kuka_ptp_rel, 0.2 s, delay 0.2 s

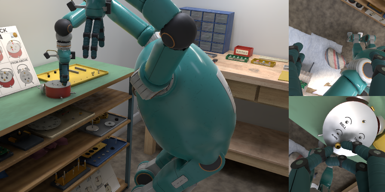R joints 152 48 -108 100 121 -71 141, 481 -29 74, 1 -1 -100, 36 -93 1, 0, tips 0 -16 144, 12 16 142, -12 -13 125. L joints 78 145 -8 107 -31 115 -63, 248 362 328, 0 0 -100, 0 -100 0, 126, tips 0 75 145, 12 -74 147, -12 -74 147. Torso joints 328. Base. Camera 14 1334 559, 8 -93 -36, -99 -11 6

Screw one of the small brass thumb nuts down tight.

R: SET_thumb({thumb_x 0.0, thumb_y 3.7, thumb_z 0.0})
R: SET_index({index_x 0.0, index_y -4.0, index_z 0.9})
